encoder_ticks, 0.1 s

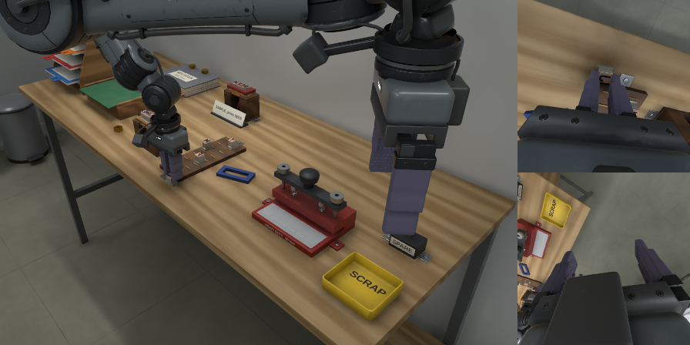R joints 21 8 5 80 26 -103 -33, 536 -372 364, 0 0 -100, 0 -100 0, 94. L joints -26 0 -19 70 11 -45 63, 135 145 28, 0 0 -100, -81 59 0, 19. Torso joints 786. Base. Camera 442 -745 618, -9 84 -54, 100 10 -2
2289,2139,2106,2957,2339,876,1677,94,1751,2049,1836,2849,2173,1540,2764,19,786,0,0,2048

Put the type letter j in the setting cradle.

2289,2139,2106,2956,2339,876,1677,94,1745,2059,1825,2866,2172,1529,2776,0,786,0,0,2048
